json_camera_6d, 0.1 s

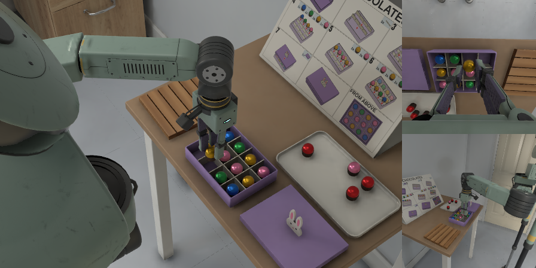R 28 26 1245, 1 65 76, -58 -62 53, 25. Base. Camera 1054, 0 -64 -76
{"arm": {"position": [0.028, 0.026, 1.245], "rotation": [-0.817, 0.443, -0.369, -0.576, -0.621, 0.531], "gripper": 0.025}, "base": [0.000, 0.000, 0.000]}

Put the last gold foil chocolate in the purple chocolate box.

{"arm": {"position": [0.026, 0.029, 1.250], "rotation": [-0.817, 0.442, -0.370, -0.576, -0.624, 0.528], "gripper": 0.023}, "base": [0.000, 0.000, 0.000]}
